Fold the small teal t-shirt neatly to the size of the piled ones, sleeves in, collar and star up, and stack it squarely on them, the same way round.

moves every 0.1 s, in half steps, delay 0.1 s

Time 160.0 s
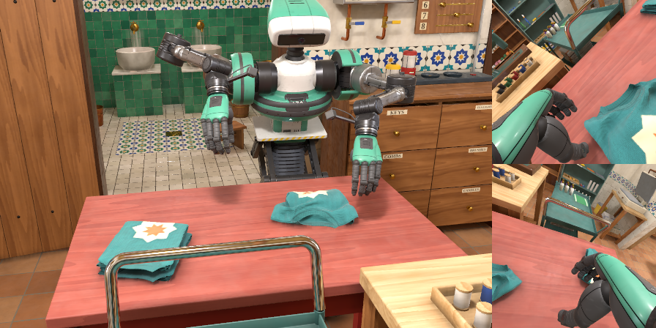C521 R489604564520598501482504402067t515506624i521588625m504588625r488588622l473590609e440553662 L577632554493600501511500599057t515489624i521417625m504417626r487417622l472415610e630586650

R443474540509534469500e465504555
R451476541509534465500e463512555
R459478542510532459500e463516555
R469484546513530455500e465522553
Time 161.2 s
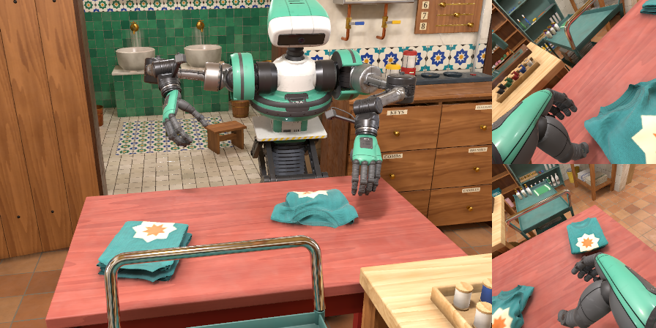C521 R465604579571569486454530417067t515506624i521588625m504588625r488588622l473590609e420584686 L577632554493600501511500599057t515489624i521417625m504417626r487417622l472415610e630586650

R539560468492482511500e516576452
R551568470501482508500e523566445
R568552468501478508500e527546442
R582548470500476512500e534534435
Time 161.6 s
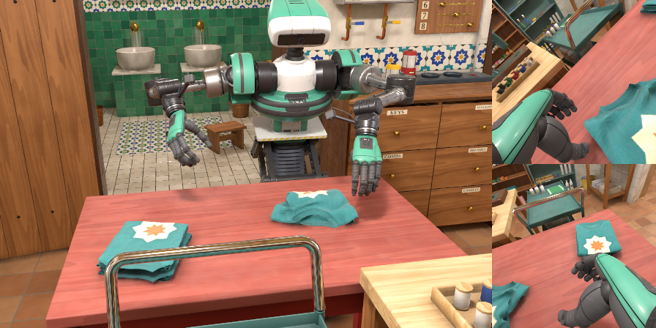C521 R474617572567574494465525410067t515506624i521588625m504588625r488588622l473590609e424597675 L577632554493600501511500599057t515489624i521417625m504417626r487417622l472415610e630586650

R589538471500474516500e539522431
R595526474497472520500e541510431
R596518479496472524500e545500430
R592512482494472525500e544490436
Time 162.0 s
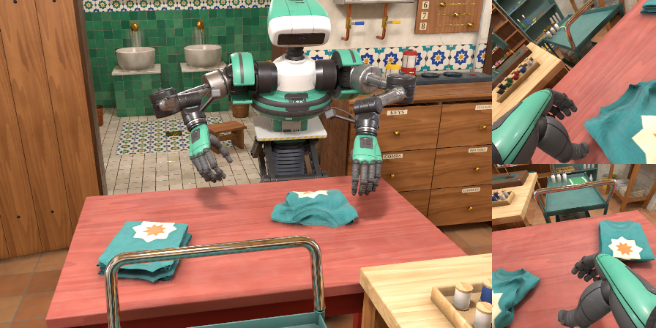C521 R492625567558581506480521404067t515506624i521588625m504588625r488588622l473590609e433600660 L577632555493600501511500599057t515489624i521417625m504417626r487417622l472415610e630586650

R588502483492474527500e546480440
R579498486489474529500e545476446
R571492487489476531500e544470452
R560490489489480531500e541468460
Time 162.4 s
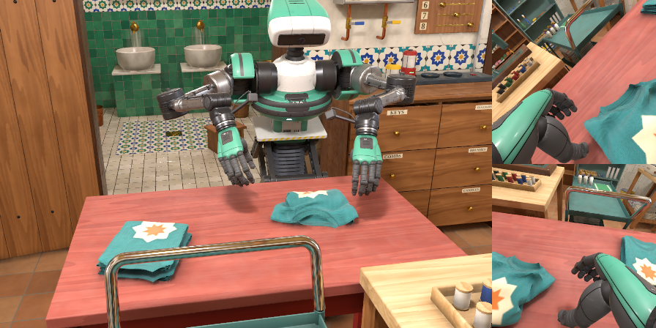C521 R507626564542590511494514401067t515506624i521588625m504588625r488588622l473590609e440597651 L577632554493600501511500599057t515489624i521417625m504417626r487417622l472415610e630586650

R552486490487482528500e540464464
R542484490488484526500e535464471
R534482491488486526500e532464475
R528484492490488525500e527468482
